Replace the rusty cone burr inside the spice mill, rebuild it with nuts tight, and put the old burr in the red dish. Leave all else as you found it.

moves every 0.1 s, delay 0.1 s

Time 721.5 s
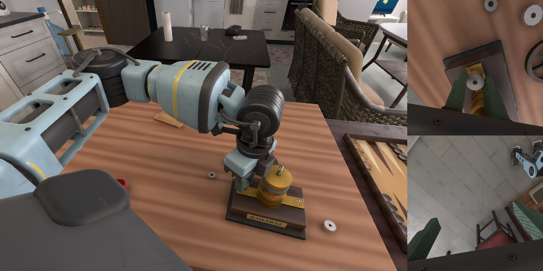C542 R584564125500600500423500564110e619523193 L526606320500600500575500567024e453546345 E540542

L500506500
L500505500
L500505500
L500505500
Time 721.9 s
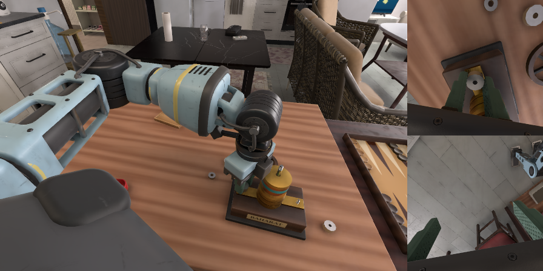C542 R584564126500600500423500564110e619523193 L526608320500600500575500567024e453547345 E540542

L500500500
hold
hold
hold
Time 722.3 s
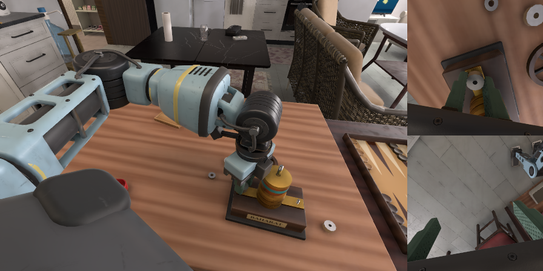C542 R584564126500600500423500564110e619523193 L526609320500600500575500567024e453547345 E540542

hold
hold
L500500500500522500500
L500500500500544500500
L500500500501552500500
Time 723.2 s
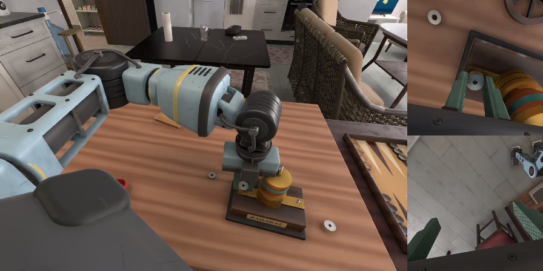C542 R584564126500600500423500564110e619523193 L526609320500600500596500472024e453547345 E540542

L500500500501553500500e500498500
L500500500501553500500
L501500500501553500500
L500500500501553501500
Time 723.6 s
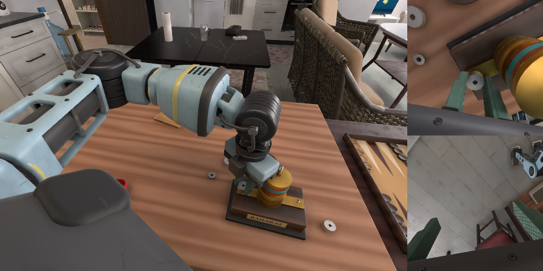C542 R584564126500600500423500564110e619523193 L526609320500600499548499412024e452546345 E540542

L500500500502553500500e501497500
L500500500502553500500
L501500500502554500500
L501500500501553500500
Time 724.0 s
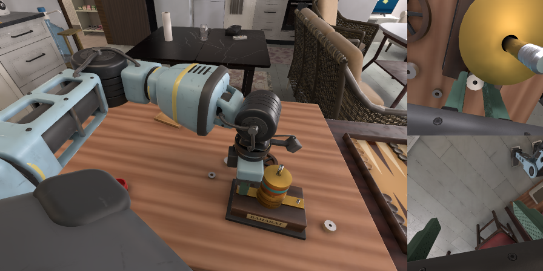C542 R584564125500600500423500564110e619523193 L526608320500600500471500404024e452546345 E540542

L501500500501553500500e500497500
L500500500502553500500
L500500500502553500500
L501500500501553500500
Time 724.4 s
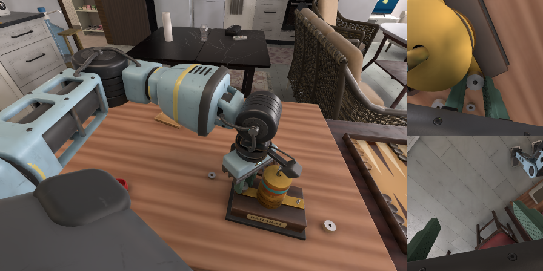C542 R584564125500600500423500564110e619523193 L526609320500600500412500453024e453546345 E540542

L501500500501553500500e500498500
L501500500501553500500
L500500500501553500500
L500500500501553500500
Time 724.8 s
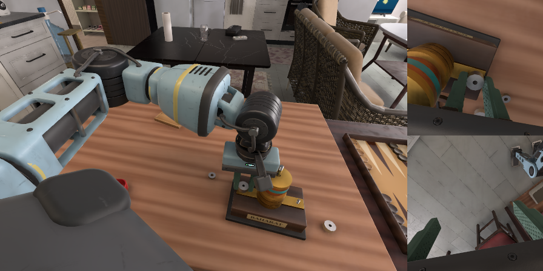C542 R584564126500600500423500564110e619523193 L526609320500600500405500530024e453546345 E540542

L500500500501554501500e501497500
L501500500501554501500
L501500500501553501500
L500500500501553500500
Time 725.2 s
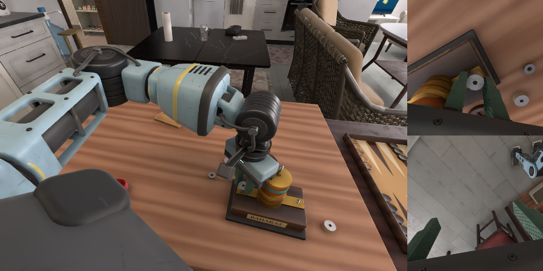C542 R584564126500600500423500564110e619523193 L526609320500600500455501589024e453545345 E540542

L500500500502550500500e500498500
L500500500502531500500
L501500500501511500500
hold
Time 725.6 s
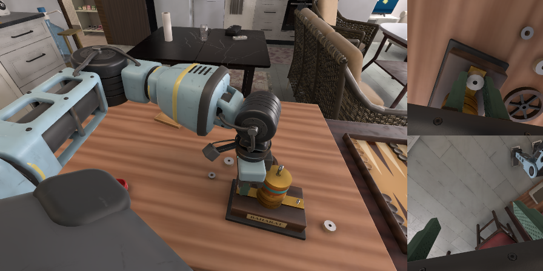C542 R584564126500600500423500564110e619523193 L526609320500600500511500599024e453545345 E540542

hold
L500500500500478500510
L500500500500455500506
L500500500500446500500e500499500
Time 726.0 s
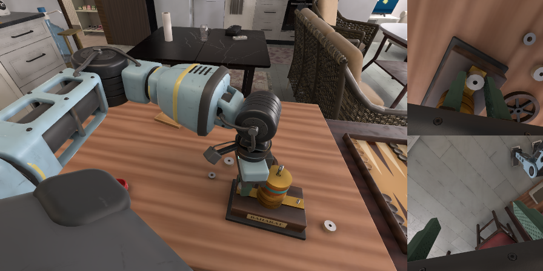C542 R584564125500600500423500564110e619523193 L526609320500600500489501599034e453545345 E540542

L500500500500446500500
L500500500499446500500
L500501500499446500500e500500500
L500500500500446500500
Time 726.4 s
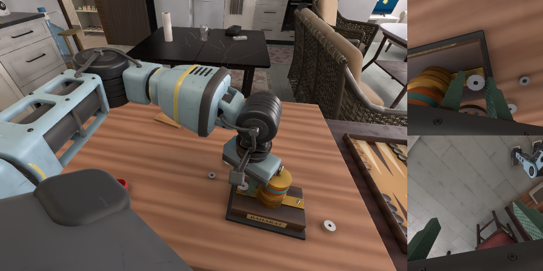C542 R584564126500600500423500564110e619523193 L526609320500600500421500561030e453546345 E540542

L500500500500446500500
L500500500499446499500e499500500
L500500501499446499500
L500500500500446500500
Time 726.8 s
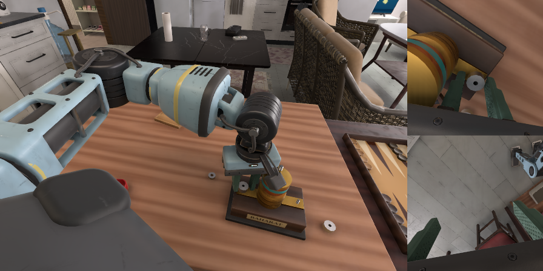C542 R584565126500600500423500564110e619523193 L526609320500600500401500485030e453546345 E540542

L500500500500446500500
L500500500499446500500e500499500
L499500500499446499500
L500500500500446500500
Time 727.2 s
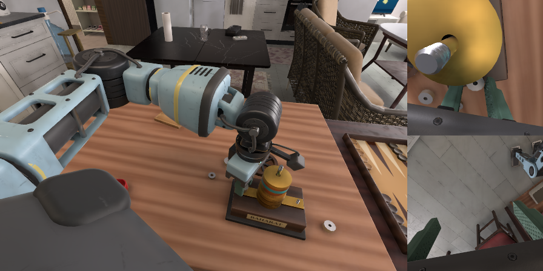C542 R584564126500600500423500564110e619523193 L526609320500600500443500418030e453546345 E540542

L500500500500446500500
L500500500499446500500e500499500
L500500500499446499500
L500500500500446500500
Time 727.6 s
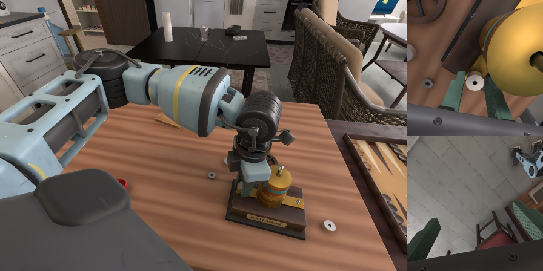C542 R584564126500600500423500564110e619523193 L526609320500600500520500402030e453547345 E540542

L500500500500446500500
L500500500500446500500e501499500
L500500500499446500500
L500500500499446499500
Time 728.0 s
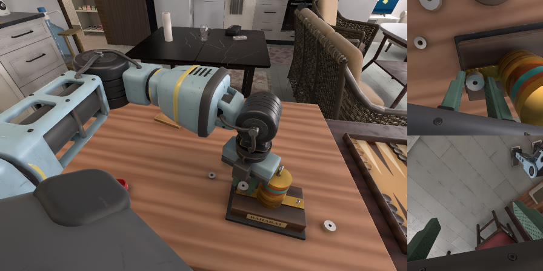C542 R584564126500600500423500564110e619523193 L526609320500600500585500447030e453547345 E540542

L500500500500446499500e499500500
L500500500500446500500
L501500500499446500500
L500501500499446500500e500500500
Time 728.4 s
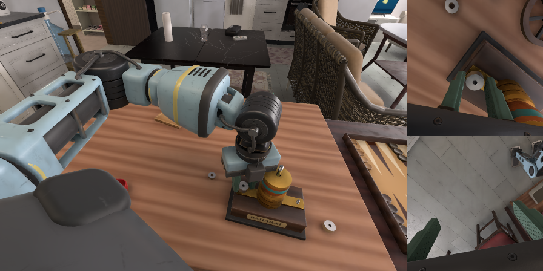C542 R584564126500600500423500564110e619523193 L526609320500600500597500524030e453547345 E540542

L500500500500453500470
L500499500500491500500
L501500500500531500500
L500500500500550500500
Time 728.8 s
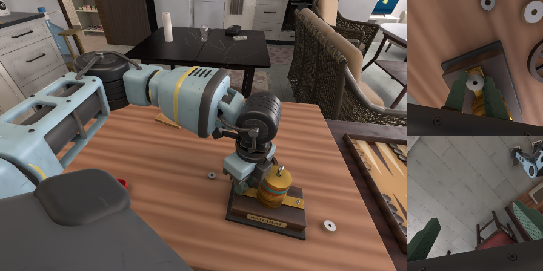C542 R584564126500600500423500564110e619523193 L526609320500600500582500557025e453547345 E540542

L500500500500554500500e500497500
L500500500501555500500
L500500500501554500500
L500500500501554500500
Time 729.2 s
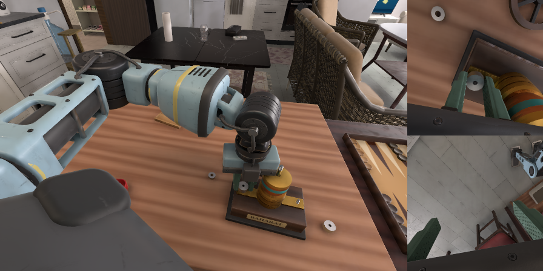C542 R584564126500600500423500564110e619523193 L526609320500600500598500480025e453547345 E540542

L500500500501554500500e500498500
L500500500501554500500
L500500500501554500500
L500500500501554501500
